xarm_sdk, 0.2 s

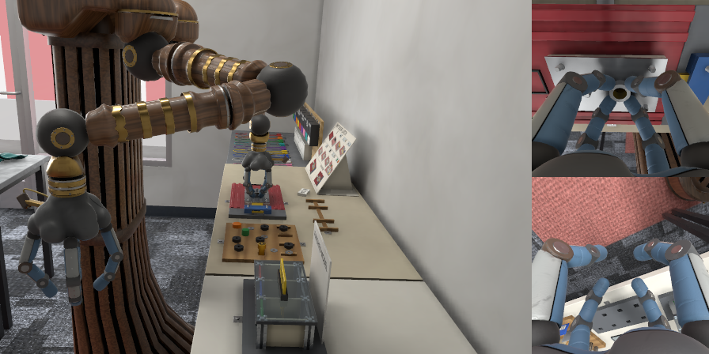R 48 -720 199, 0 0 -100, 94 34 0, 60, tips 0 -40 179, 40 0 179, 0 40 179, -40 0 179. L 402 271 53, 1 1 -100, 72 -70 0, 26, tips 0 23 178, 24 -1 179, 0 -23 178, -22 0 178. Base. Camera 349 -1459 644, 5 96 -29, 100 -3 5
right.set_servo_cartesian([47.8, -720.3, 198.7, 179.9, 0.0, 110.1])
right.set_gripper_position(260)
right.move_thumb(0.0, -39.8, 178.7)
right.move_index(39.6, 0.0, 178.8)
right.move_middle(0.0, 39.6, 178.8)
right.move_ring(-39.7, 0.0, 178.8)
left.set_servo_cartesian([401.8, 271.2, 52.6, -179.9, -0.9, 45.7])
left.set_gripper_position(112)
left.move_thumb(0.0, 22.7, 178.2)
left.move_index(23.6, -0.6, 178.6)
left.move_middle(0.0, -22.6, 178.4)
left.move_ring(-21.8, -0.5, 178.3)
base.move(0.0, 0.0, 0.0)

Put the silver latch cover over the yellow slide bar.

right.set_servo_cartesian([47.6, -720.4, 198.7, 179.9, 0.0, 110.1])
right.move_thumb(0.0, -39.4, 179.0)
right.move_index(39.6, 0.0, 179.4)
right.move_middle(0.0, 39.6, 179.4)
right.move_ring(-39.6, 0.0, 179.4)
left.set_servo_cartesian([402.8, 271.7, 50.9, -179.9, -1.0, 45.8])
left.set_gripper_position(48)
left.move_thumb(0.0, 6.1, 169.2)
left.move_index(-1.3, 1.0, 164.6)
left.move_middle(0.3, -0.2, 166.0)
left.move_ring(-2.3, -0.5, 167.8)
base.move(0.0, 0.1, 0.0)
